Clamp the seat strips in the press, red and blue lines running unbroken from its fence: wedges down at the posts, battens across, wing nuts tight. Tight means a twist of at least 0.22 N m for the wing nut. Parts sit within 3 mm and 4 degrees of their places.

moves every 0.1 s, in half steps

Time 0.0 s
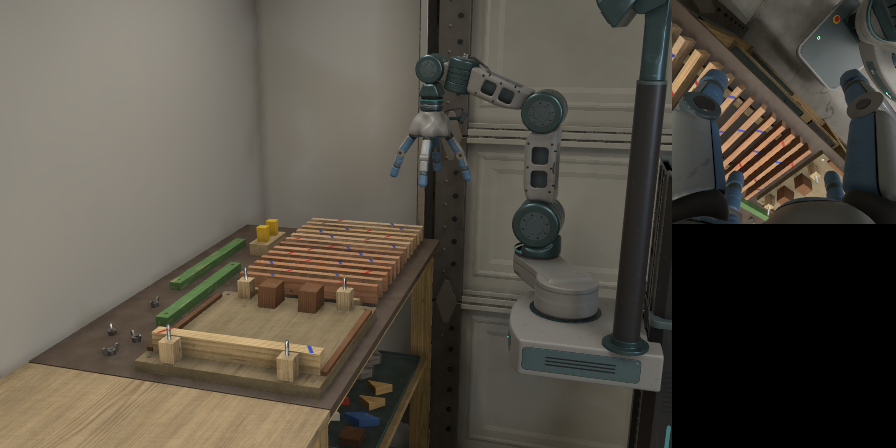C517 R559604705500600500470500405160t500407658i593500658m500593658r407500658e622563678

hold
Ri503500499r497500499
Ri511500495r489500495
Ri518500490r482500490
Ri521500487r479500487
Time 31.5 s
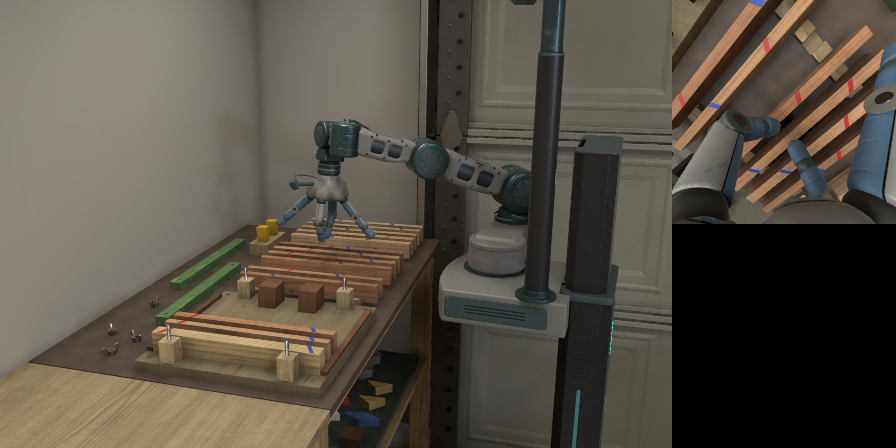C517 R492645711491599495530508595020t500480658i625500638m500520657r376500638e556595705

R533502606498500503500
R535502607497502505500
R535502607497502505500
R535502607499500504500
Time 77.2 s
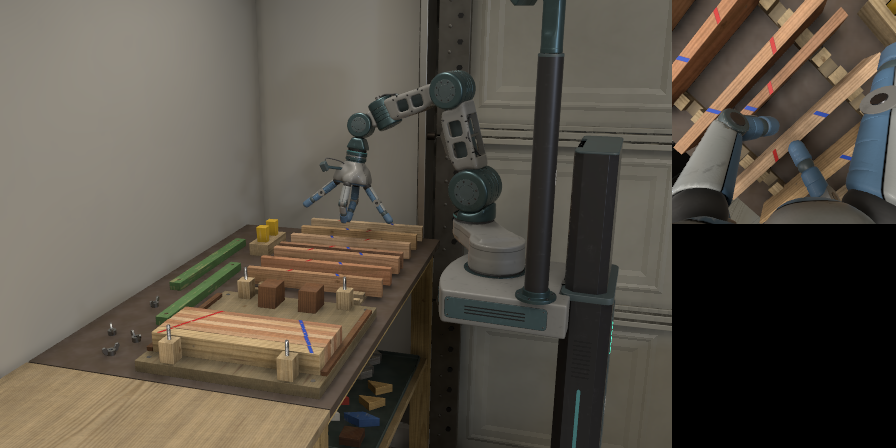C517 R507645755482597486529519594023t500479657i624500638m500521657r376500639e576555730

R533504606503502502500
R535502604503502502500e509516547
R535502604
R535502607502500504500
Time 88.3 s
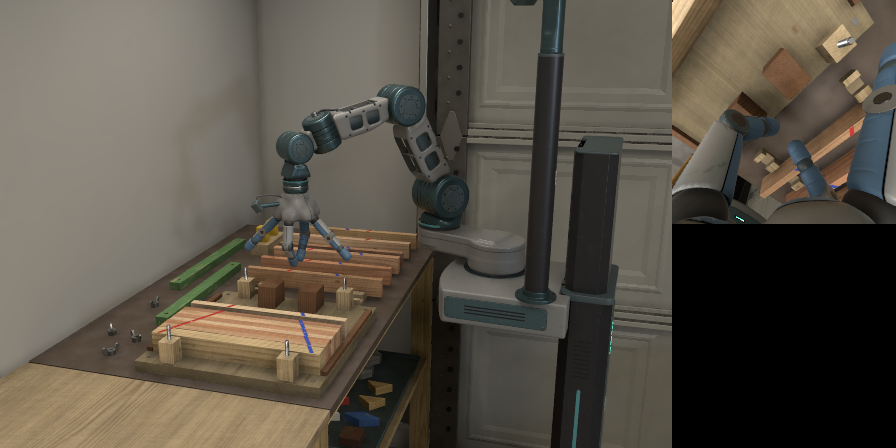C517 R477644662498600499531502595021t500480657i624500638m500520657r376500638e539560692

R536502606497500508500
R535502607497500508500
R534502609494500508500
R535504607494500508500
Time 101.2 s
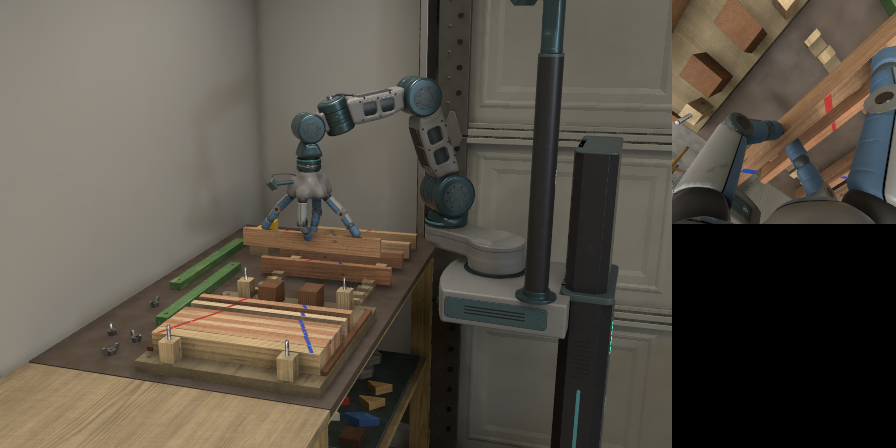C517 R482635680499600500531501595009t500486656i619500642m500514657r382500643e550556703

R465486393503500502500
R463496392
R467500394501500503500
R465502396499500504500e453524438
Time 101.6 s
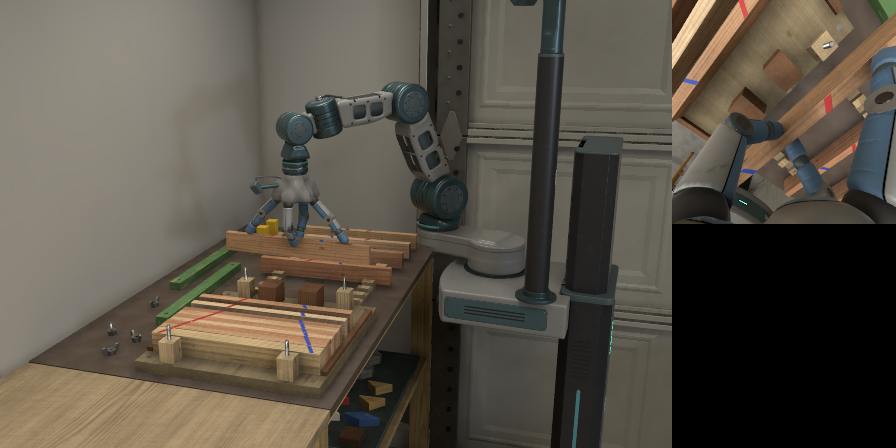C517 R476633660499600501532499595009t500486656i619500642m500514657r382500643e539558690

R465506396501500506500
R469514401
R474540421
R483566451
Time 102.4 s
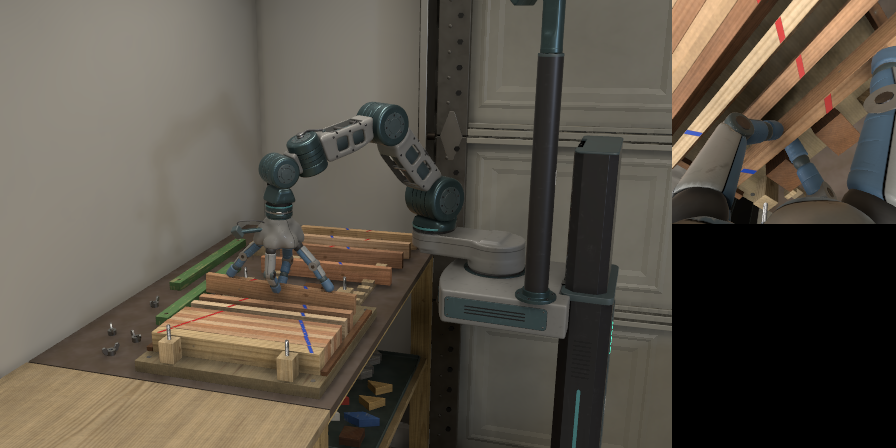C517 R467653635496600502532499595009t500486656i619500642m500514657r382500643e527568673

R504524501
R508512498
R506512499498500496500
R503516499497500491500
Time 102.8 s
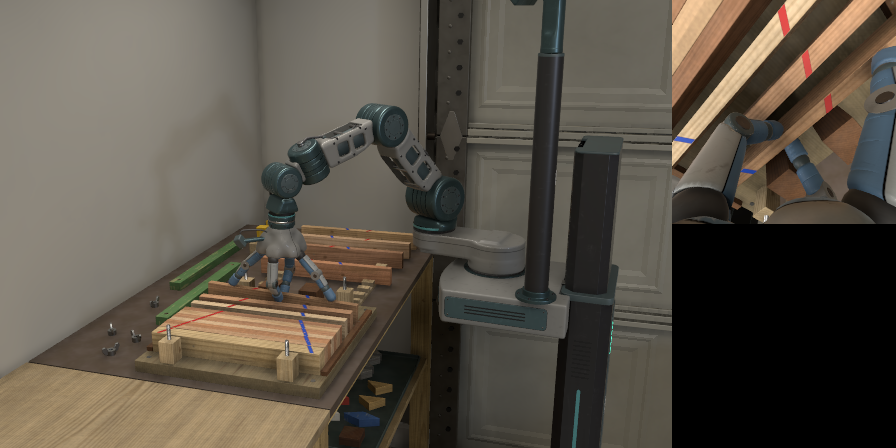C517 R468658634497600501532500595009t500486656i619500642m500514657r382500643e526569673

R497514501
hold
hold
hold
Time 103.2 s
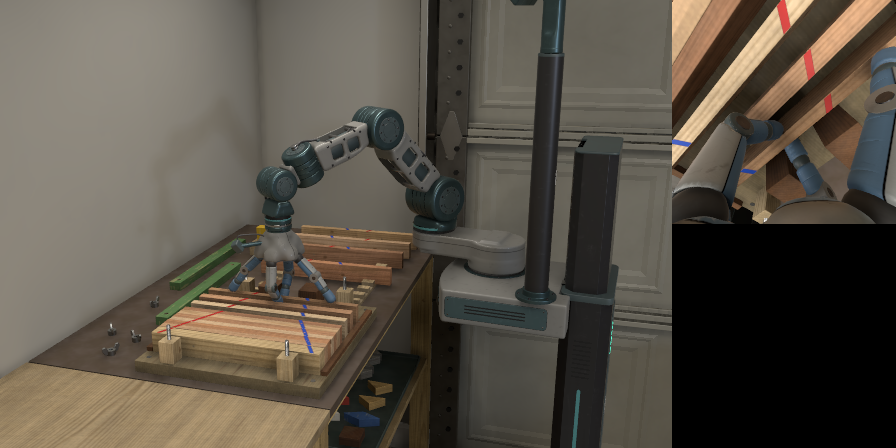C517 R468659634500600500532500595009t500486656i618500642m500514657r382500643e524570673

hold
hold
R499500502t500512493i497500503m500479487r503500503
Rt500500499i499500500m500499500r499500500
R499500502500500500500t500498500i499500500m500502500r501500500
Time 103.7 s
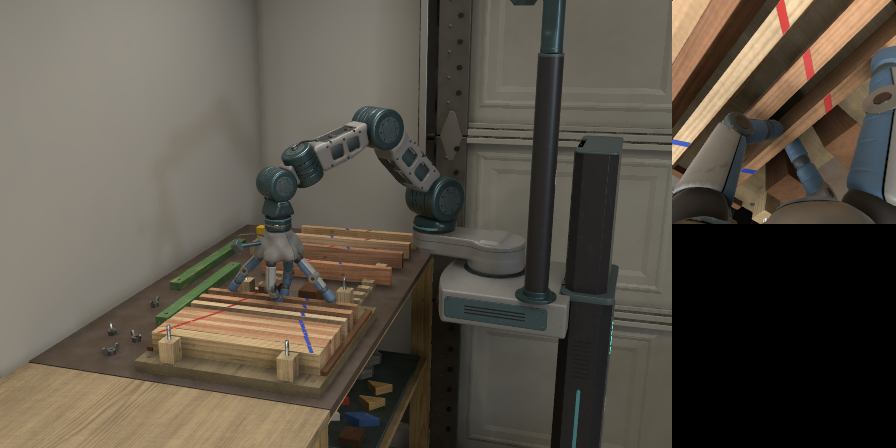C517 R468659635500600500532500595011t500484656i619500642m500515658r381500643e524570673

Rt500498500i500500499m500503500r499500499
Ri500500501
Rt500499500i499500501r501500501
R500492500494500501500i499500501
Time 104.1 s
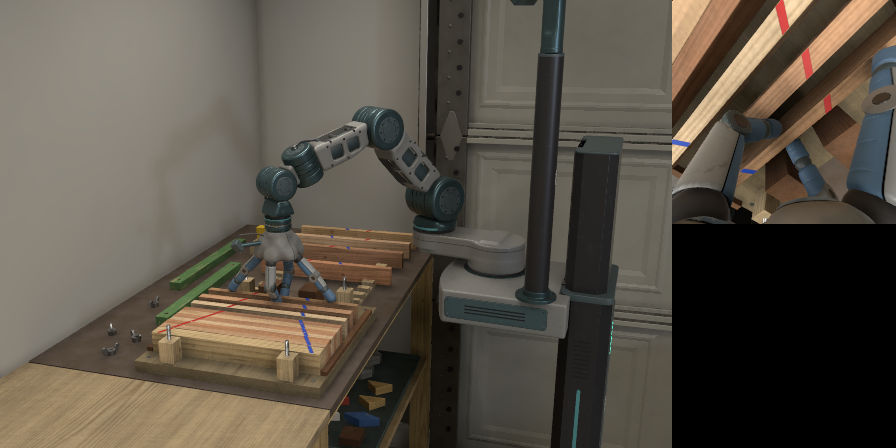C517 R468659635500600500532500595015t500483656i619500642m500517658r380500642e524570673

R500476500488500504500r501500501
R497466501483506510500r501500501
R494470498482514519500i502500498m500502500r499500499
R489482495480522525500t500488501i504500497m500513500r497500497
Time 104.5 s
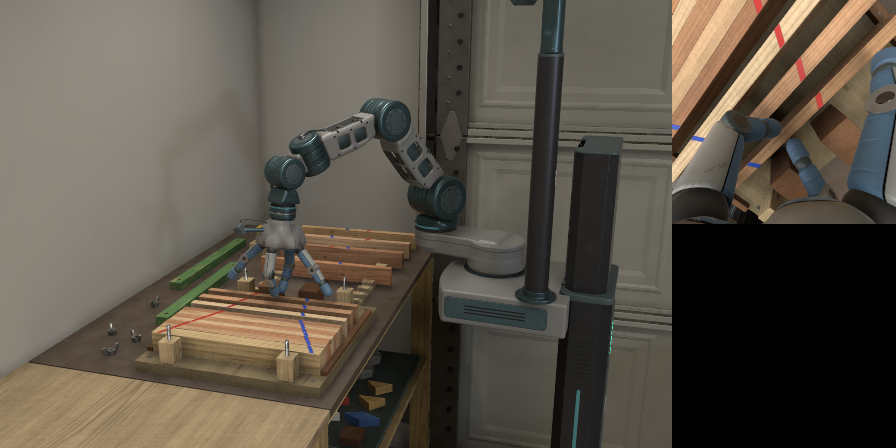C517 R467654634492599490536512593016t500483656i618500643m500517658r381500643e529566679

R487490494477524526500t500476501i504500497m500525500r496500496
R486498495469520520500t500467501m500534500r496500496
R485504494460514511500t500471500i503500498m500530499
R487510498461510504500e502508546
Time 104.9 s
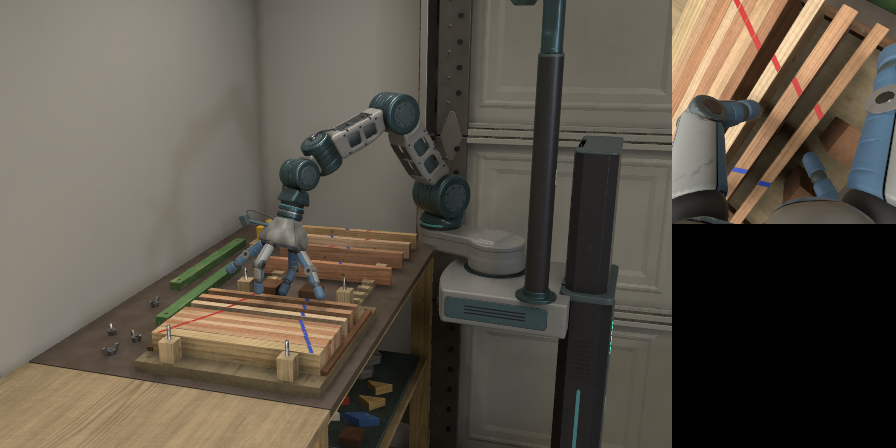C517 R463653632475592469546540579085t500448658i623500639m500551658r377500638e534564687

R490516498467508502500m500509500r499500500e495518535
R493522493479504502500m500503500e491514516
R493528485r499500500e485516497
R492524473e482512480
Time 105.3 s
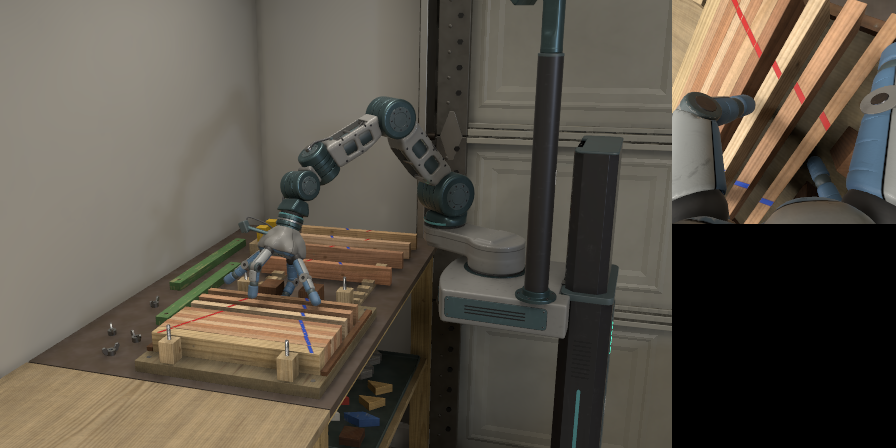C517 R461657630473587458548550573094t500443657i624500638m500557657r376500638e533567691

R489512460498500499500e479512474
R484502453
R484500450
R486500454
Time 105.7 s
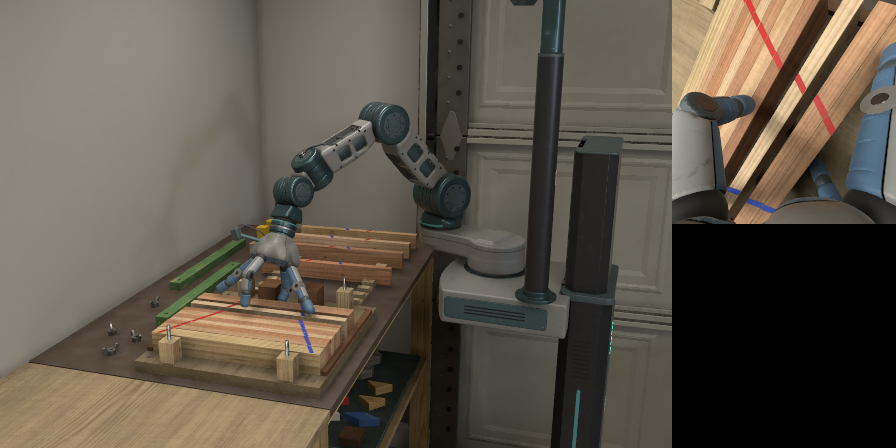C517 R458659620474587458548550572096t500443657i624500638m500558657r376500638e528569685

R489500460
R490500469
R493500475
R493500478m500497500
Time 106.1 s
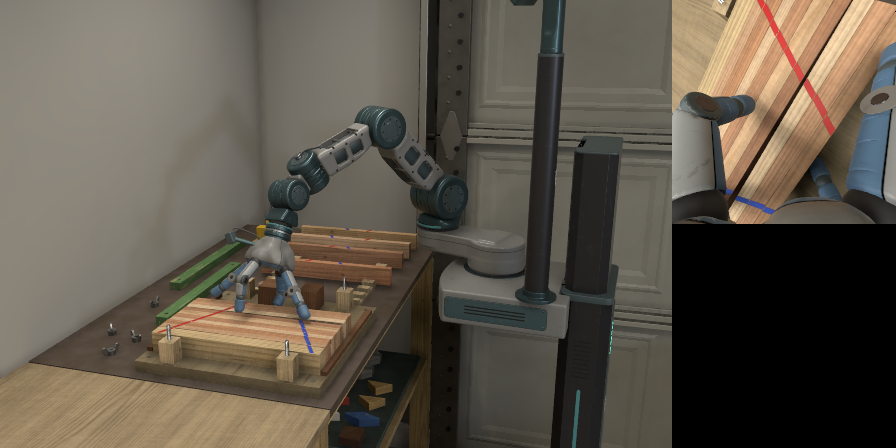C517 R456659614473587458548549572097t500443657i624500638m500559657r376500638e526571680

R494500481
R496500485m500496500
hold
Rm500493500
R499502494m500492500
Rm500491500
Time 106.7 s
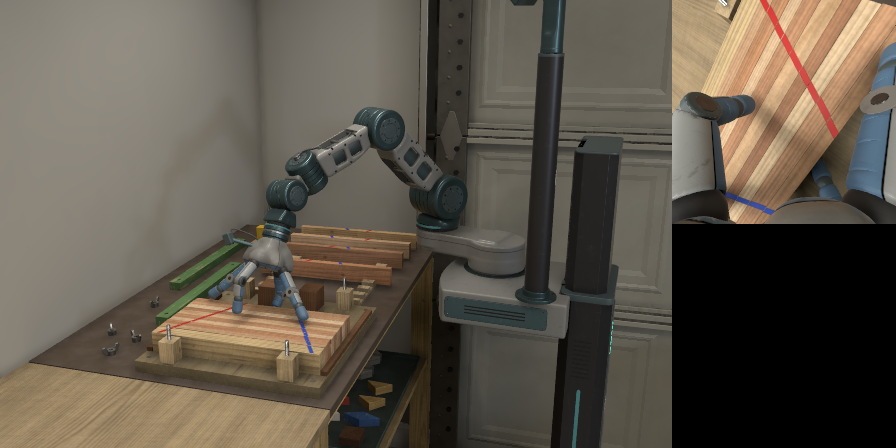C517 R455659612474587459548549573099t500443657i624500638m500561657r376500638e525572678

R499488497m500490500
R502466501m500489501
R506450509500498500500
R510448517506494499500m500488500
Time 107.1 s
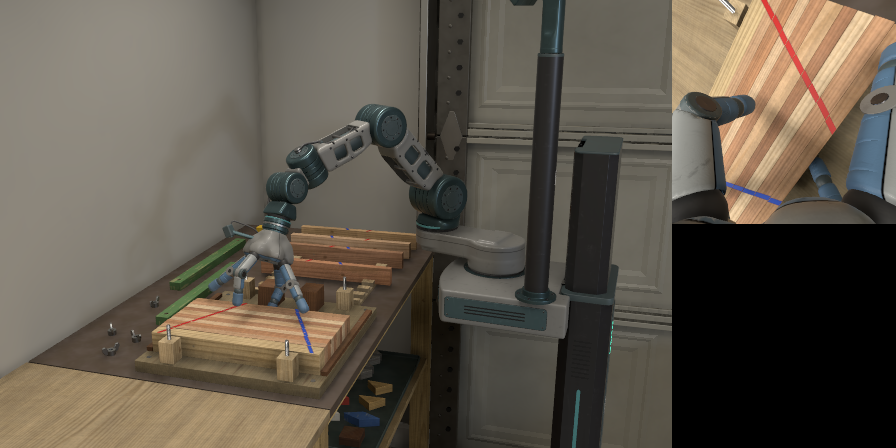C517 R456654613474587458548549573098t500443657i624500638m500560658r376500638e527569680

R516456526513488495500t500512500m500501500
R521466536520482489500m500506499
R525474544524478487500t500512500m500508500
R526480547526476487500t500512500
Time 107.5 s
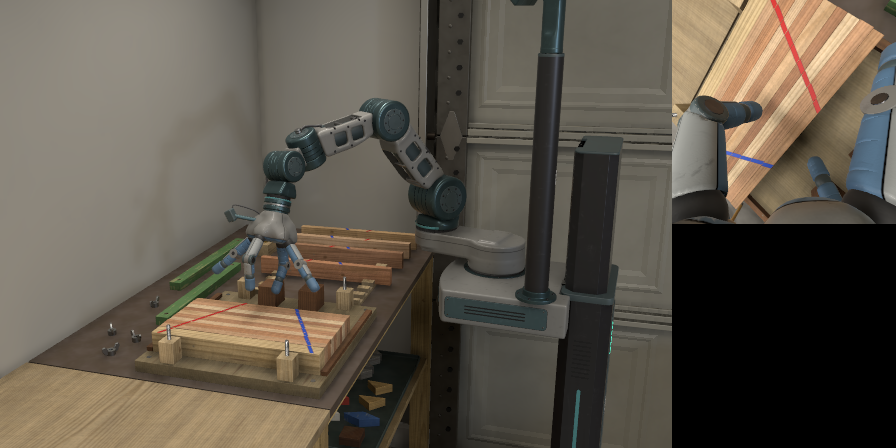C517 R460646620483593467541537584085t500454657i624500638m500558658r376500638e528566681

R529482552525478488500t500512500
R530484565521482490500t500512500
R533490582515488496500t500512500m500501500
R533496596508496498500t500512500e542482556
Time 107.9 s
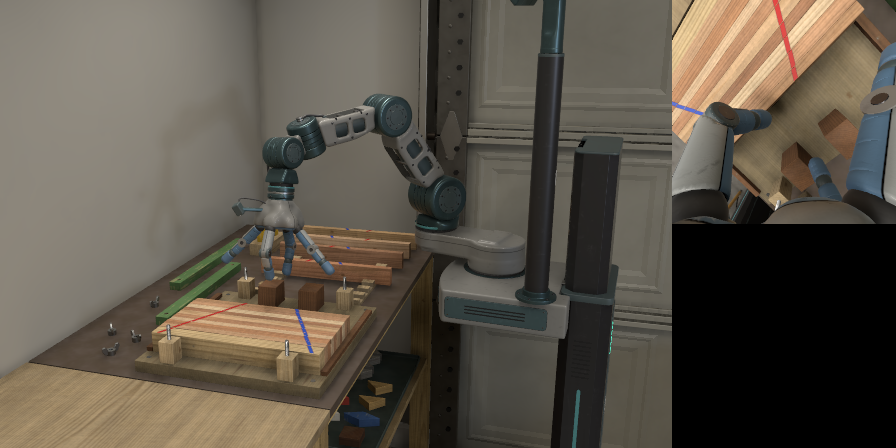C517 R467643633492598480531522593072t500469657i624500638m500560658r376500638e531564685

R536500603504500501500t500502499m500493499e550482564
R535502604503500502500t500508495i497500502m500477496r503500503e555482565
R534504602502500504500t500503500i500500499m500490500r501500500
R534504602t500501501i501500499m500488500
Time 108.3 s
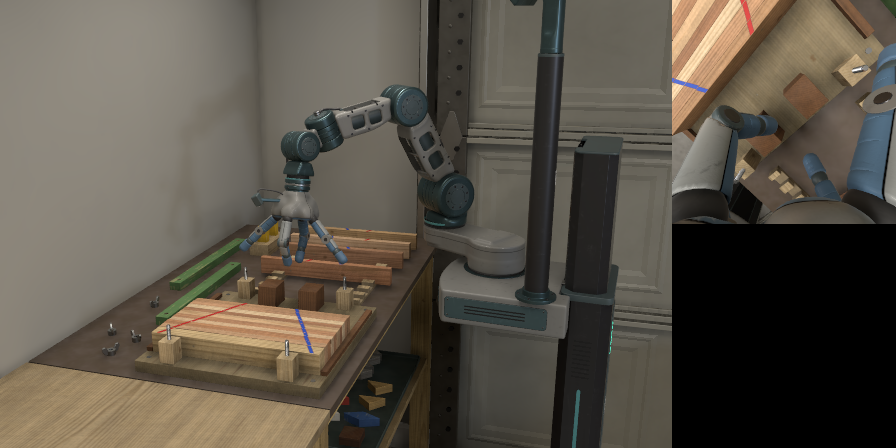C517 R474643655490598482530520593049t500478655i622500639m500546656r377500639e542560698

R536502603503500502500t500499503m500490502
R533502603503500502500t500500501m500489501r499500499
R533504603503500502500m500489500
R533504603503502502500t500501500m500487500
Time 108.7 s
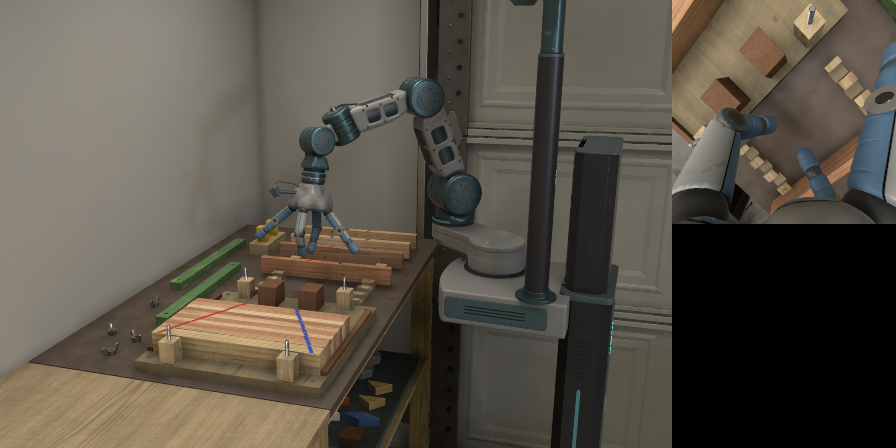C517 R481644677488598483530520593040t500477657i625500638m500536658r376500638e554556709

R533502603503502502500m500487500
R533502603t500505498i499500501m500494498
R533504603503500502500t500515493i495500505m500480490r503500502
R535504604502500504500t500503499i499500501m500493498r500500499
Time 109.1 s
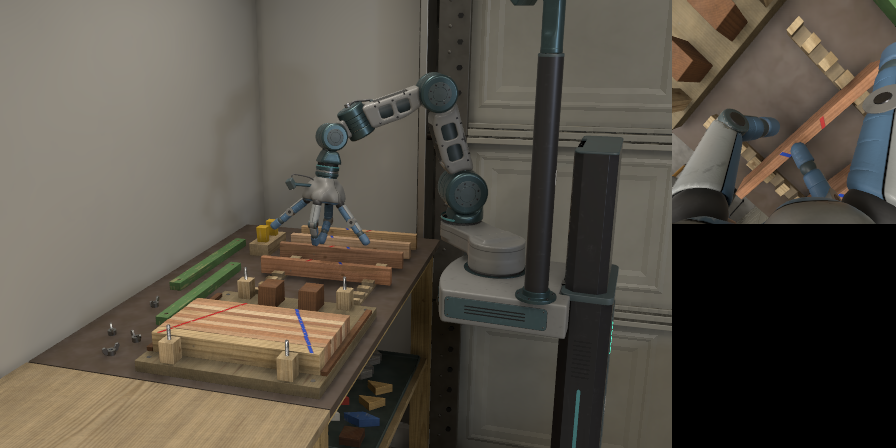C517 R489644699485598485530519594021t500483655i623500639m500523655r377500639e565555717

R533502603t500508496i497500503m500482492r503500502
R533502603503502502500t500491504i502500498m500506505r498500498
R533504603503502502500r499500500
R533502603502500504500t500491504
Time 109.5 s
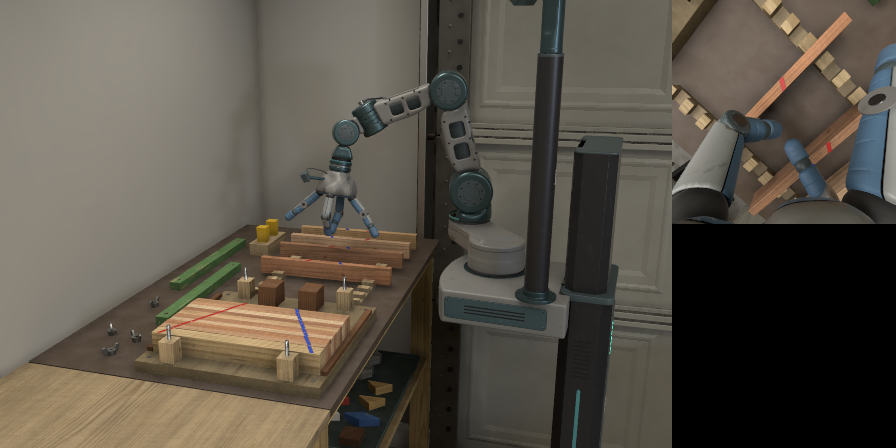C517 R496645721483598486530518594017t500481656i623500639m500517655r377500639e573554723

R533504603502500504500r499500499e527506531
R533504603
R534502602503502502500
R531502602503502502500
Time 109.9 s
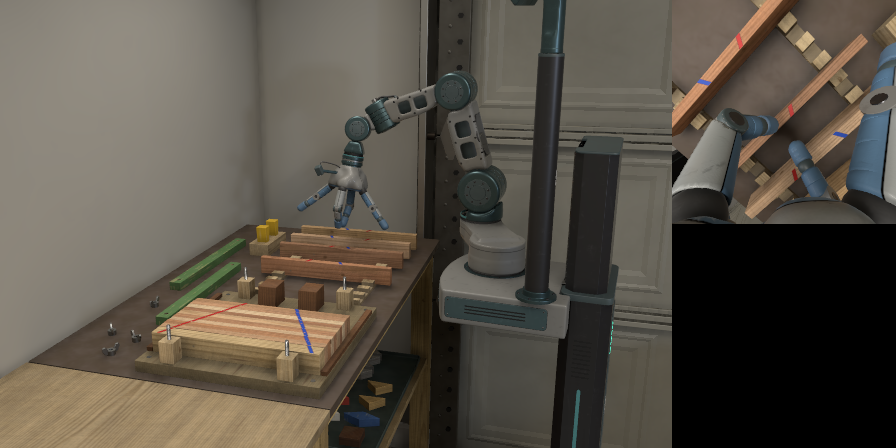C517 R503645743480597488530518594025t500478657i624500639m500522657r376500638e578555729

R529504591503500502500
R525502573
R514500546502500501500
R505500521
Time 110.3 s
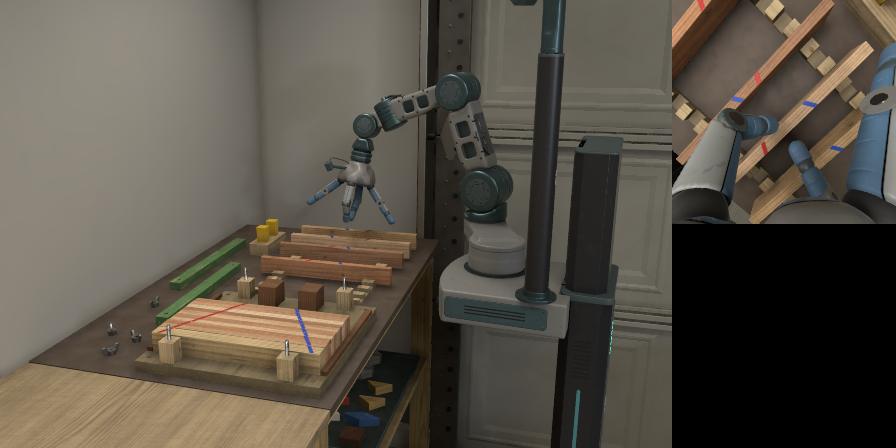C517 R508646758479597489529517594025t500478657i624500639m500522657r376500638e580556734

hold
hold
hold
hold
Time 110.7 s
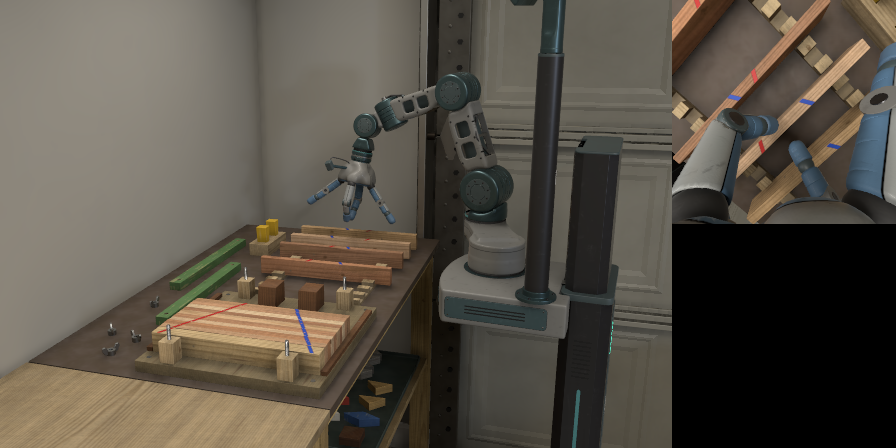C517 R508646759479597489529517594025t500478657i624500639m500522657r376500638e580556734

hold
R498500499
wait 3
R498514499505500493500
R498530499509500484500
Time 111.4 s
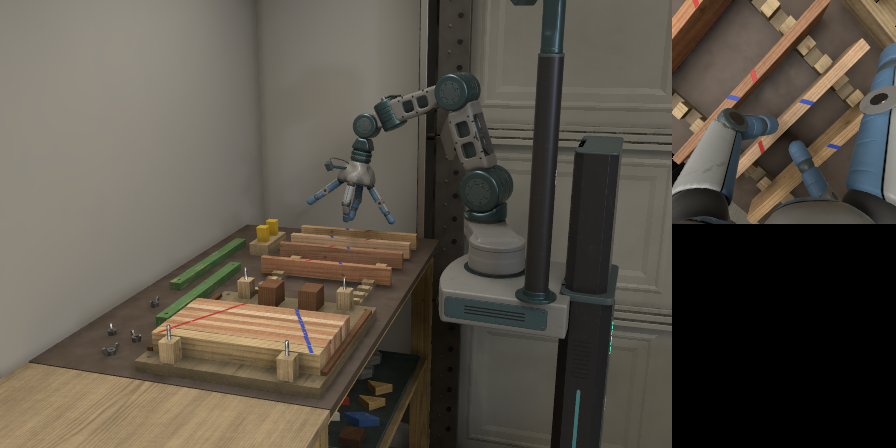C517 R508647759481598490530515594025t500478657i624500639m500522657r376500638e579556734

R495544497513500475500
R495548497515500471500
R498550496512500479500
R499546497508500489500
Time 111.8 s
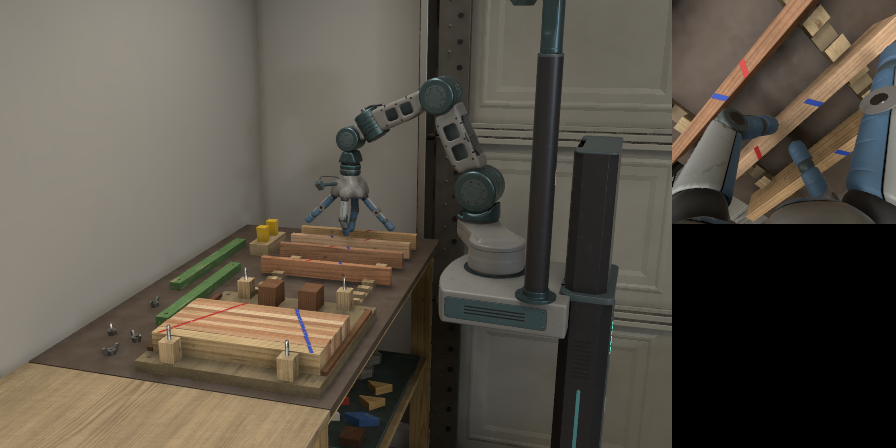C517 R508657758498600498531502595025t500478657i624500639m500522657r376500638e568559733

R502538501
R500530500t500505500m500495500
R500516500
Rt500505500m500495500
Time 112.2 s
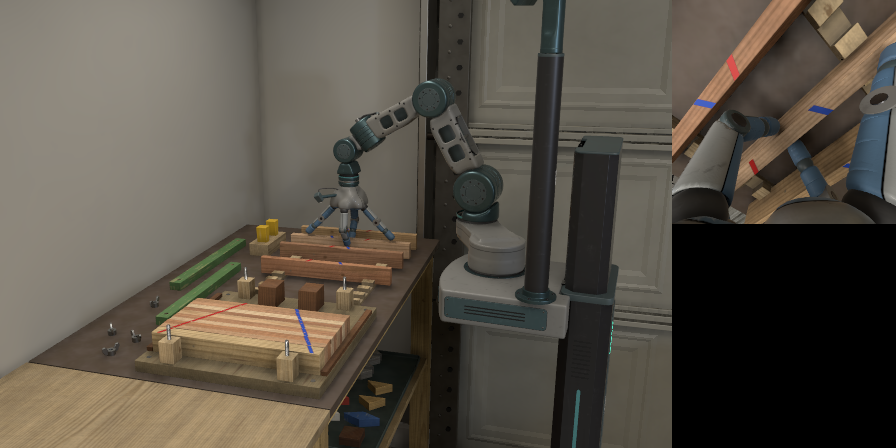C517 R508663759500600500531500595019t500481658i624500639m500519657r376500638e564560734

Rt500505500m500495500
Rt500505497m500492496r501500501
Rt500515491i497500502m500477486r503500503
Rt500523484i494500505m500465474r507500506
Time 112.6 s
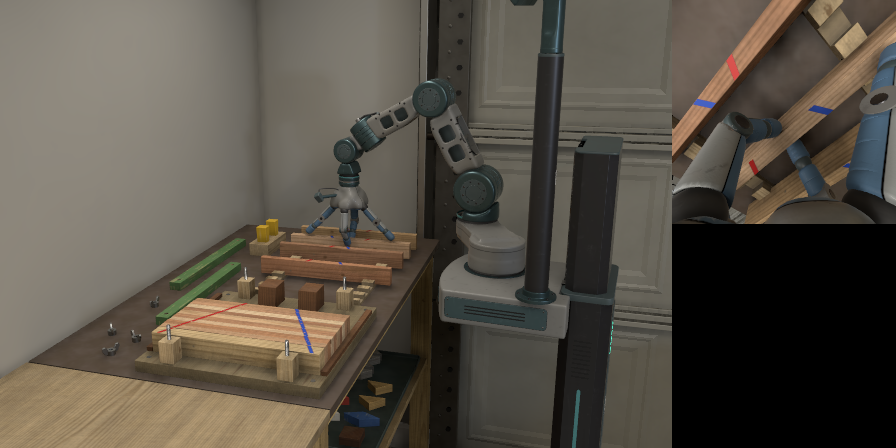C517 R508663759499600500531500595014t500483657i623500639m500517657r377500639e564560733

Rt500525484i493500506m500463472r507500506
R500496500i493500505m500463472r507500506
R500478500i493500505r507500505
R500456500i493500505r507500505
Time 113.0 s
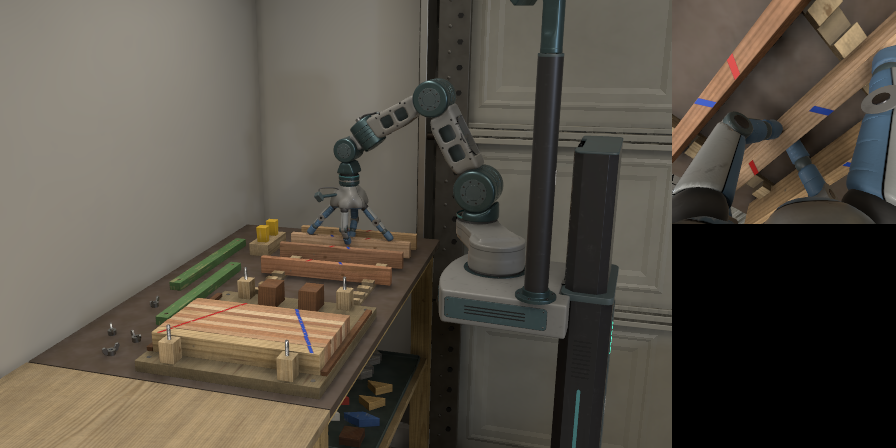C517 R508662759499600500531500595013t500485656i619500642m500516657r380500642e565560733

R500432500i493500505r507500505
R498414499e531488490
R497402493
R496400485498496499500
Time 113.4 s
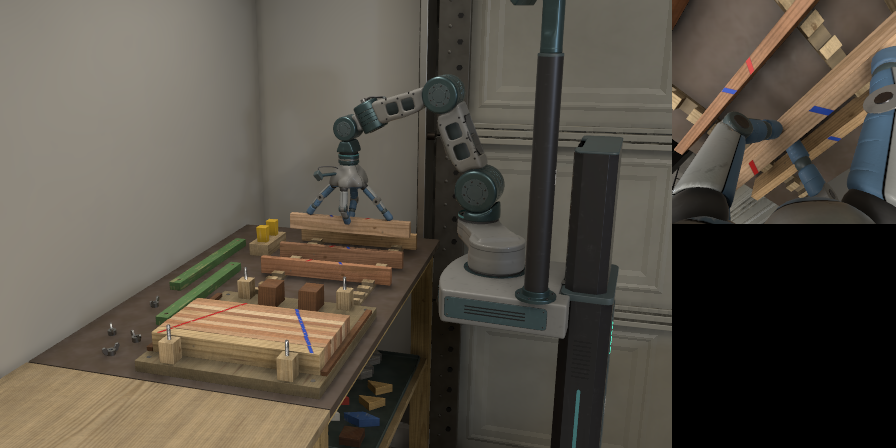C517 R508645758499600500531500595013t500485656i619500642m500516657r381500642e571557731

R486424461498474499500
R476452432500450500500
R471476409500434500500
R468490399500430500500
